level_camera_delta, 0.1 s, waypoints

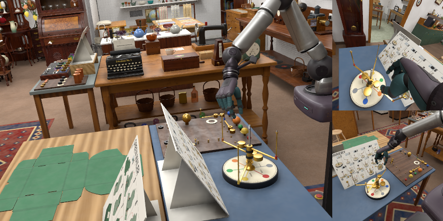R 223 503 1199, 25 94 -25, -63 -4 -77, 23, tips 15 20 124, 16 73 125, 6 43 74, -10 40 66, -22 39 59. Base. Camera 736, -3 36 93, 100 9 0

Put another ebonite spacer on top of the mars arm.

R444503581501524499501t500500500i500500500m500500500r500500499l500500500 B500500500
